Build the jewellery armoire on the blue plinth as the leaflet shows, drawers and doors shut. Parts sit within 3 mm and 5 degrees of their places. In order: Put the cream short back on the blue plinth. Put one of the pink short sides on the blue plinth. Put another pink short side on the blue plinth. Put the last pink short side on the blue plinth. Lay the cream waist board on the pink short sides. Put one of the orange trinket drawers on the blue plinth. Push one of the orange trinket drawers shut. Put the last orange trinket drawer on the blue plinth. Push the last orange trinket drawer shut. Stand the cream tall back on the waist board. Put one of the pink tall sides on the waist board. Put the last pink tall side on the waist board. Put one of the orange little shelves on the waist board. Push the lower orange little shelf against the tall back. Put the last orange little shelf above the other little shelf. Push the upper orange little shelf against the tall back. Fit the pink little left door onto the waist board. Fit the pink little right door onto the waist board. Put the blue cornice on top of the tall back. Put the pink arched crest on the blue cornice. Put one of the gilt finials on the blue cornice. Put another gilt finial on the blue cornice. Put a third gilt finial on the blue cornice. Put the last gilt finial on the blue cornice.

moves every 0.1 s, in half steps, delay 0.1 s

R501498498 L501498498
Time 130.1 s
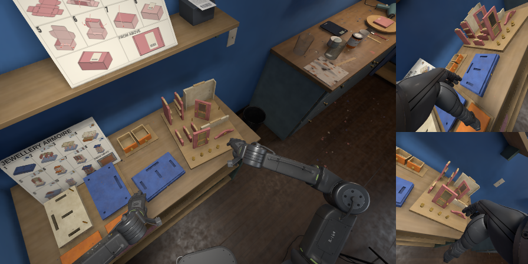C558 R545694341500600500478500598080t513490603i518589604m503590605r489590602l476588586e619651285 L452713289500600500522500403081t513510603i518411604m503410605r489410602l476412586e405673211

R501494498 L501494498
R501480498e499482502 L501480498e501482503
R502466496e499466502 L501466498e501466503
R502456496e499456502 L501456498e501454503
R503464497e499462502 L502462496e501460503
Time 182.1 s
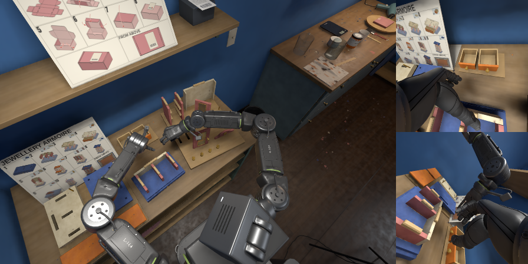C558 R470716367459591506418467452032t513517604i519562605m506561605r492534556l482533550e579679366 L441725359540590519591463482081t513510603i518411604m503410605r489410602l476412586e430665272

B505513522
R495498496 B508522539
B510530553
B512536564
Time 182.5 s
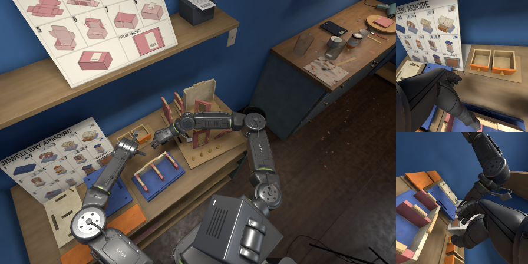C558 R455716360459591503423466446032t513517604i519562605m506561605r492534556l482533550e566679367 L426725350538590521592463489081t513510603i518411604m503410605r489410602l476412586e423666264

B513541571
B513542573
B513541571
B512538566
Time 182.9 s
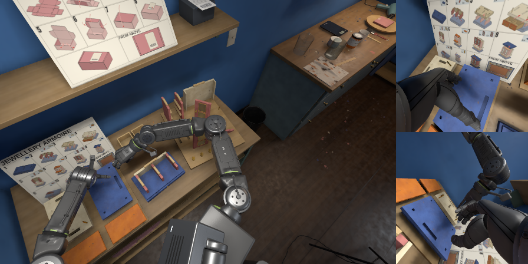C558 R415716332459591495435467432032t513517604i519562605m506561605r492534556l482533550e526679363 L390725317534590529592463508081t513510603i518411604m503410605r489410602l476412586e405665234

B510533557
B508525544
B505516529
hold
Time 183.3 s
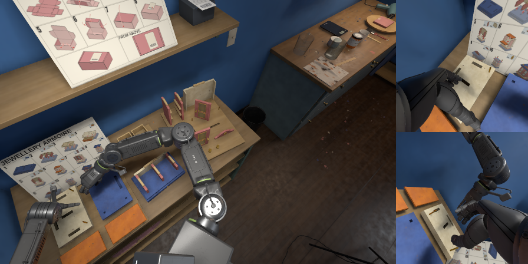C558 R391716307461591489446467422032t513517604i519562605m506561605r492534556l482533550e493679354 L368725287529589534590462522081t513510603i518411604m503410605r489410602l476412586e395665206

hold
hold
hold
hold
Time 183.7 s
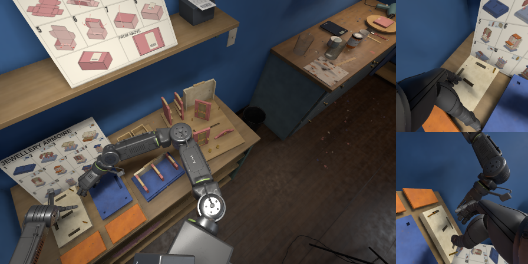C558 R391715306461591488447467422032t513517604i519562605m506561605r492534556l482533550e489679352 L368725287528590534590463523081t513510603i518411604m503410605r489410602l476412586e395665203

hold
hold
hold
hold
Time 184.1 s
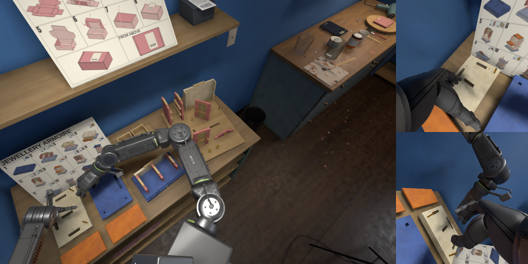C558 R390716306461591488447467422032t513517604i519562605m506561605r492534556l482533550e489679352 L367725286528590534590463523081t513510603i518411604m503410605r489410602l476412586e395665203

hold
Li501500500r500507501l500501501
Lm501500500r500532497l501517506
Li502500500m502500500r501553476l505544499
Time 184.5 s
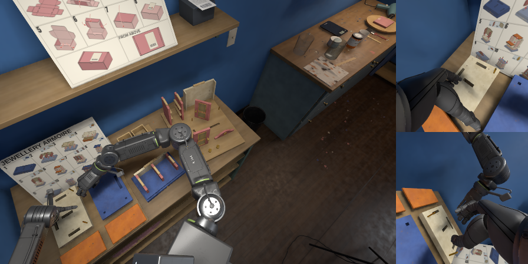C558 R390715306461591488447467422032t513517604i519562605m506561605r492534556l482533550e489679352 L367725286528590534590463523081t513510603i518411604m503410605r489415603l476413586e395665203

Lr502546460l506552476
Lr501522459l504534460
Ll501511469
Lr500500493l500499486
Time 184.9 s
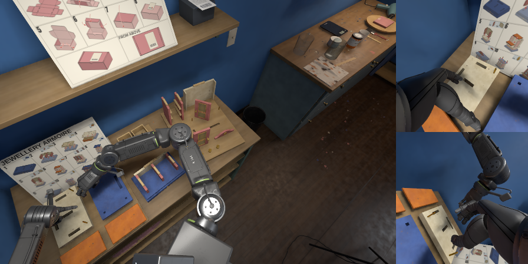C558 R390715306461591488447467422032t513517604i519562605m506561605r492534556l482533550e489679352 L367725286528590534590463523081t513511603i520411604m505410605r491467561l482468559e395665203

Lr500500498l500500496
R494508495497502501500t500495500i500506500m500506500 L490506493501496498500t500495501i500508501m500506500r500500498l501500497
R478522490491506500500t500489500i500511500m500512500 L469518486503490495500t500489501m500511500
R459542483482510501500t500489500i500511500 L441534475506482492500t500492501i500506500m500511500
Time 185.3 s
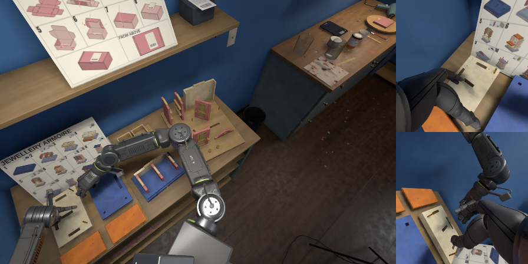C558 R390716306460591488447466422038t513514604i519565605m506565606r492534556l482533550e489679352 L367725286528589535590462524080t513508604i520416605m505414605r491466556l482467551e395666203

R440558477476514500500 L417548466509476486500t500495500i500505500m500505500
R427572473471518502500 L401556461509472484500t500496500i500503500m500502500
R419580469467520500500 L396560459509470484500t500485501i500508501m500506500r500499498l500500498
R419582471466522502500 L409560463509472486500t500499500i500501500m500501500r501500500l500500499
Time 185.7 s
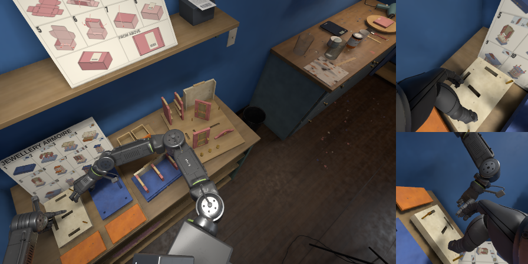C558 R380725302459589479441457431055t513505604i519574605m506573605r492534556l482533550e483687349 L354732282530586542583455533064t513499605i520422605m505422605r491466555l482467550e394672203

R423578471468522503500 L432558471507478490500r500500501
R437574475472518503500e452582442 L458546481504486495500r500500501l500500501
R456566482479514502500e464568450 L481530489
R474552490 L494514493500496500500
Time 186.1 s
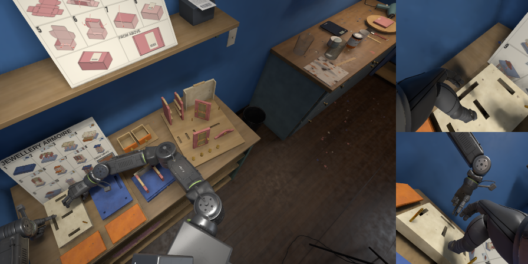C558 R368737298456584468435446446056t513505604i519574605m506573605r492534556l482533550e474701341 L343741278530582548576449540063t513498605i520423605m505423605r492466556l482467550e394680205

hold
R497514497
hold
L503498499
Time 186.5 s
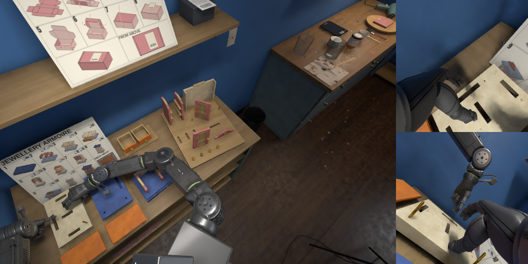C558 R366742297455583467434444450056t513505604i519574605m506573605r492534556l482533550e472706337 L342742277530582548575449541064t513499604i520423605m505423605r492466556l482467550e394682206

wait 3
R503496499
R503494499 L504498500
hold
hold
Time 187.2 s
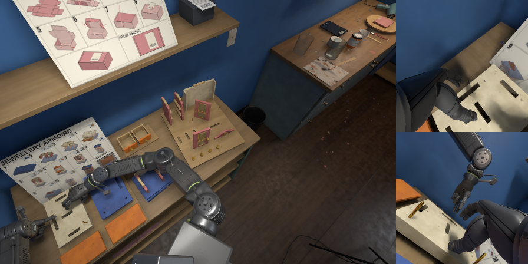C558 R366742297455583467434444450056t513505604i519574605m506573605r492534556l482533550e472706337 L342742278530582548575449541064t513499604i520423605m505423605r492466556l482467550e394682206

hold
hold
R501522498 L501520498
R501544498 L499542497
R501556498 L500556496
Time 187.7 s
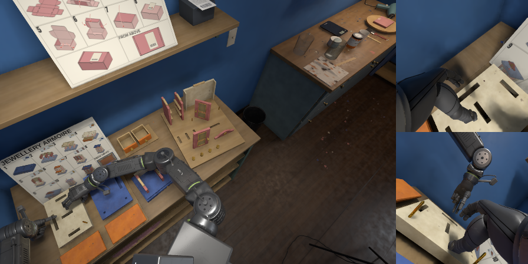C558 R366743297455583467434444450056t513505604i519574605m506573605r492534556l482533550e472707337 L342743278530582548575449541064t513499604i520423605m505423605r492466556l482467550e394682206

R501554498 L501554498e508530517
R499536497 L504536500e507518514
R497520492 L510518502
R493506490 L515504507
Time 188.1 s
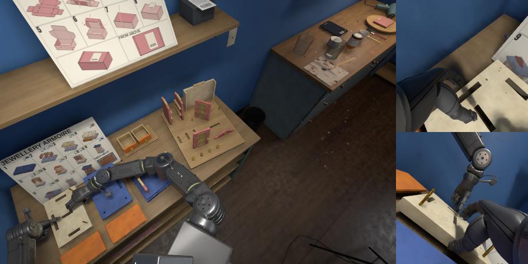C558 R365751297455583466434444450056t513505604i519574605m506573605r492534556l482533550e471713333 L342751278530582548575449541064t513499604i520423605m505423605r492466556l482467550e395686208

R490500489500500500500 L516502508
R488498488 L518500508
R486498487 L517498510
R490498489 L516498509
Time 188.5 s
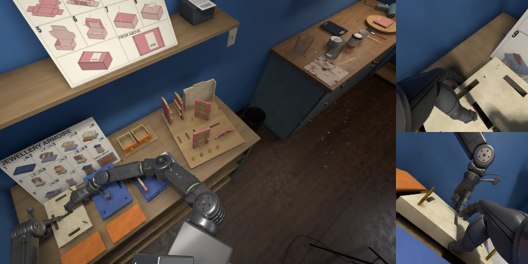C558 R363752295456583466434444450057t513504604i519574605m506573605r492534556l482533550e469713331 L344752279530583548576449541065t513499604i520422605m505422605r492466556l482467550e395686208

R492498490 L516498509
Rt500505501
Rt500507501 Li500506501m500506501
Rt500509501
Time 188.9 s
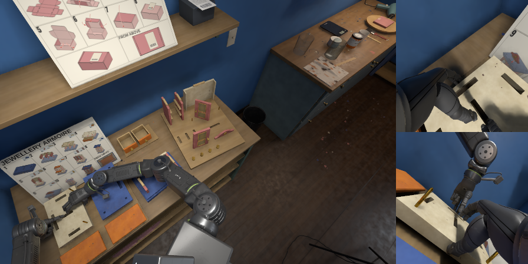C558 R362751295456583467434445450062t512499604i519574605m506573605r492534556l482533550e468713330 L345751280529583548576450542069t513499604i520417604m505417605r492466556l482467550e395686208

R498502495t501511501 Li500509502m500509501
Rt501513501
Rt501514501 Li499510501m500510500
Rt501516501 L509502504i499511501m499511500
Rt501517500 Li499512501m499512500
R501498494t501518500 L511498505i499512501
R501484494t501519500 L511484505i499512501m500512500
R502464490t501519500 L514466504i499513501m500513500
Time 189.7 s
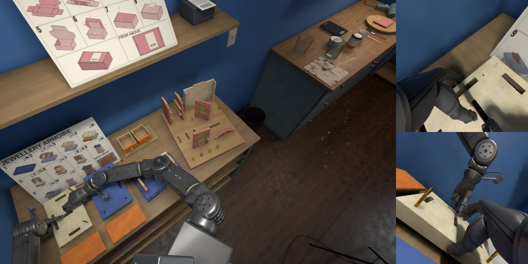C558 R362752295456584467433445450061t512499604i519574605m506573605r492534556l482533550e468713330 L345752279529583548576450542068t513499604i520419605m505419605r492466556l482467550e395686208

R518446480498506504500t501520500 L529450498503508497500i499514501
R540434466498512504500t502522499e525436556 L550438488503514499500m500513500
R562430452498516504500t502523499 L566434480503518499500i500514501m500514500
R574430444498518504500t502524499 L577434476503522499500i500515501
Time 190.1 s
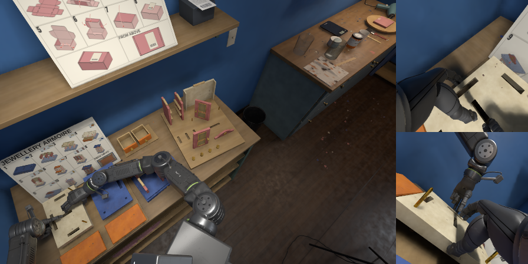C558 R364746294455584469432445451062t512499604i519574605m506573605r492534556l482533550e470708335 L346746278530583547577450540067t513499604i520419605m505420605r492466556l482467550e394682204

R576438445497518503500t502526499 L576440478502522496500m500515500e496454443
R567448454497518501500t502527498 L570448482502520496500i499516501m500516499
R547464469t502529498 L553466489503516495500i499517501
R525480483497508501500t501530497 L537480497i499518501m499517499
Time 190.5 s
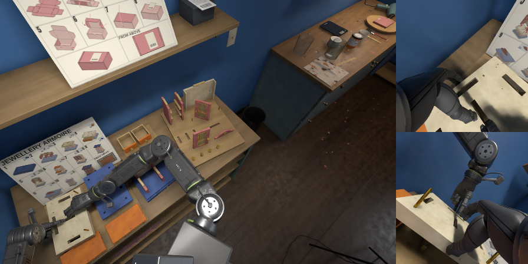C558 R375737286452583473428445458062t513498604i519574605m506573605r492534556l482533550e472684343 L356737274533583544581451533068t513499604i520419605m506419605r492466556l482467550e392674194

Rt501530497 L523492502i499518500m499517499
R500494496t501530497 L517496506502504496500m499517499
Rt501530496 Li499518500m500518499
Rt502531496
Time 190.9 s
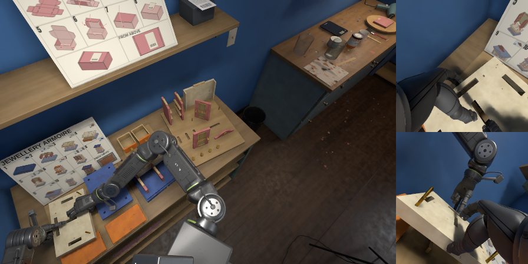C558 R379735285452584474426445461060t513501604i519574605m506573605r492534556l482533550e472676342 L359734272535583543581450530066t513499604i520421605m505421605r492466556l482467550e392673191

Li499518500
Rt502532495
hold
Lm499517498
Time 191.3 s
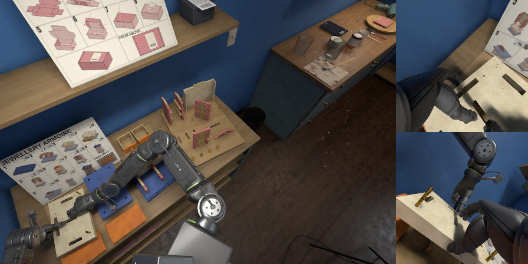C558 R379735285452584474426445461059t512502604i519574605m506573605r492534556l482533550e472676343 L359734272535583543581450530065t513499604i520421605m505421605r492466556l482467550e392672191

Lm499518498
Rt502531496 Li499519500
R495488491t502530496 L516494509
R495480491e493496497 L516484509e500490509
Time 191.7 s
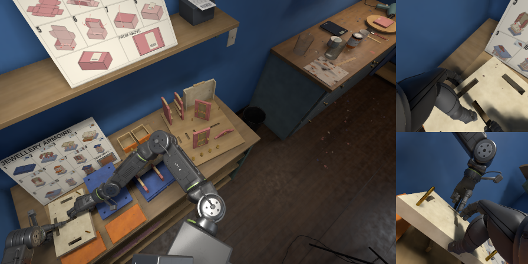C558 R379735286452584474426445461058t512503604i519574605m506573605r492534556l482533550e472676343 L359734272535583543581450530065t513499604i520421605m505422605r492466556l482467550e392672191

R495466491t502529497e493482497 L516470509m500518498e500476509
R495450491e493468497 L516454508i499519500e499460506
R495436491e495456497 L516440508i499519500e499450506
R495424491t503530497e495446497 L516428508e499440506
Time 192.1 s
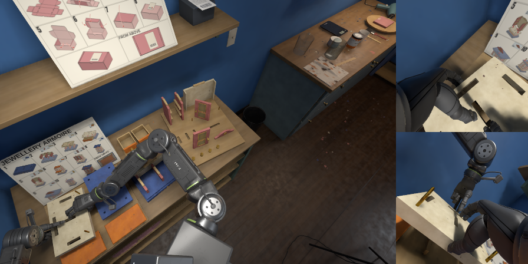C558 R379731286452584474426445461059t512501604i519574605m506573605r492534556l482533550e472672342 L359731272535583543581450530064t513499604i520422605m505422605r492466556l482467550e392669191

R495422491t503530497e495444497 L514426509e501438507
R494428493e495448497 L514432509e501440507
R494432493e495452497 L514436509e501444507
R494438493e495456497 L516442509m501516499e499450506
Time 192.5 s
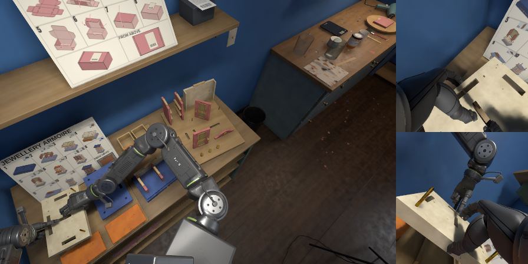C558 R379720285452584474426445461060t512501604i519574605m506573605r492534556l482533550e472661342 L359720272535583543581450530064t513499604i520423605m505423605r492466556l482467550e392659191

R494438493e495456497 L516442508e499448506
R495434491e495454497 L516438508e499446506
R495432491e495452497 L516438508e499442506
R495430491e495450497 L516436508e500440509
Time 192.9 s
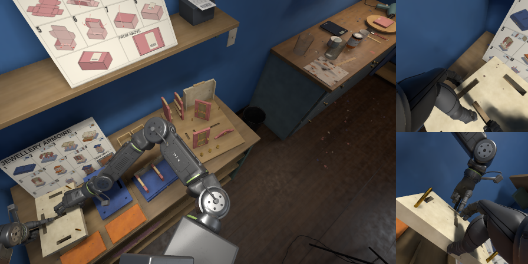C558 R379711286452584474426445461060t512500604i519574605m506573605r492534556l482533550e472652342 L359711272535583543581450530064t513499604i520423605m506423605r492466556l482467550e392650191

R495436491e495456497 L516442508m499516499e500446509
R494442493e495462497 L516446509e500452509
R494446493e495466497 L516450509e500456509
R494446493e495466497 L514452509e500458509
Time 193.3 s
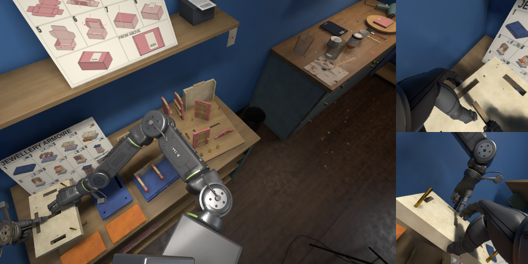C558 R379702285452584474426445461060t512500604i519574605m506573605r492534556l482533550e472643342 L359701272535583543581450530064t513499604i520423605m505423605r492466556l482467550e392640191

R495448491e495468497 L516454508e498460508
R495444491e495464497 L516448508i499517500e498454508
R495446491e495464497 L516450508e498452508
R494452493e495470497 L516456508e499452511
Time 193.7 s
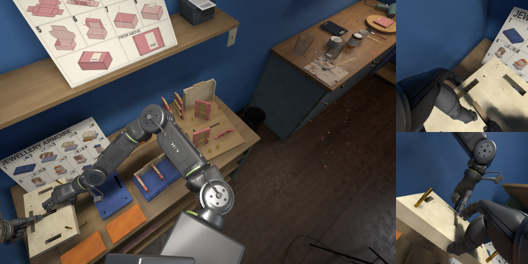C558 R379694285452584474426445461060t512500604i519574605m506573605r492534556l482533550e472635342 L359694272535583543581450530064t513499604i520423605m505423605r492466556l482467550e392633191

R494464493t502530498e495484497 L516468508e499466511
Re495498497 Lm500515498e499482511
hold
hold
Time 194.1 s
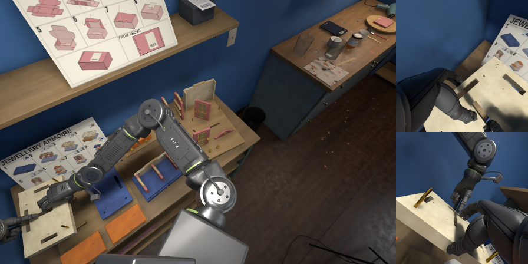C558 R379689285452584474426445461061t512499604i519574605m506573605r492534556l482533550e472630342 L359688272535583543581450530064t513499604i520423605m505423605r492466556l482467550e392626191

hold
Rt502532497 L515498507
Rt502533497
hold
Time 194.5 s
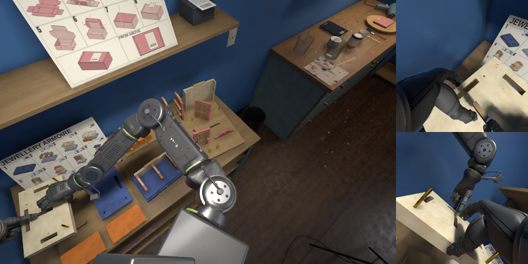C558 R379689286452584474426445461062t512498604i519574605m506573605r492534556l482533550e472629342 L359688272535583543581450530063t513499604i520423605m505423605r492466556l482467550e392626191

R497494492t503533497
Li500516500m500514499 B500500498
B500499496
Rt503533497 B500499493
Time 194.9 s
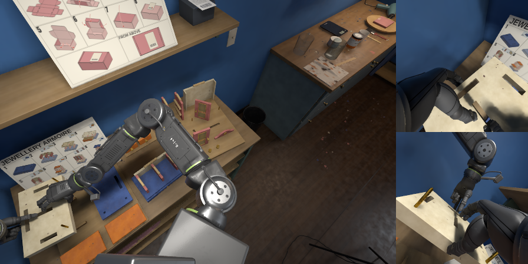C558 R379689286452584474426445461061t511499604i519574605m506573605r492534556l482533550e472629342 L359688272535583543581450530064t513499604i520423605m505423605r492466556l482467550e392626191

Rt503533496 Li499516500 B500499490
Lm500513499 B500499487
B500498486
Li499516500 B500498485
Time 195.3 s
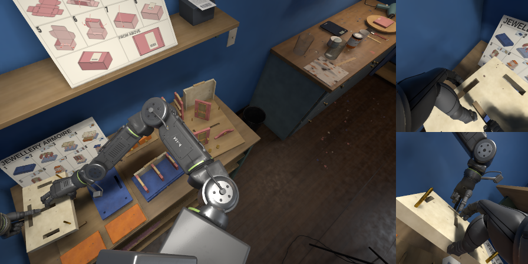C558 R381689290451584476425445463060t512500604i519574605m506573605r492534556l482533550e476629344 L360688277537583542582450527064t513499604i520423605m506423605r492466556l482467550e391626194

Rt503532496 B500498484
Lm499514499 B500498483
B500498482
B500498483
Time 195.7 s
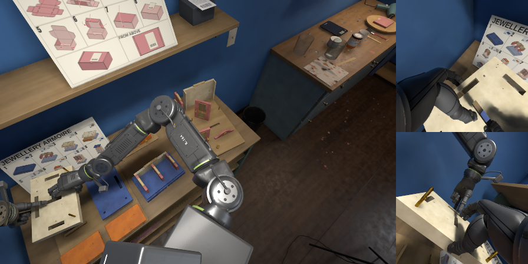C558 R384689296450584478423445466059t512501604i519574605m506573605r492534556l482533550e481629346 L363688284538583540583450524064t513499604i520422605m506422605r492466556l482467550e391626201

B500498483
Li499516500 B500498485
Rt503531497 B500499486
B501499488
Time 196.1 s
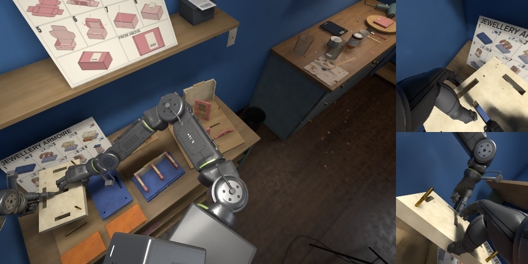C558 R388689303449584480422445470059t512501604i519574605m506573605r492534556l482533550e488629348 L367688292540583538584450520064t513499604i520422605m505422605r492466556l482467550e390626207

B501499490
Rt503531497 B500499492
B500499495
Rt503531497 Li499517500
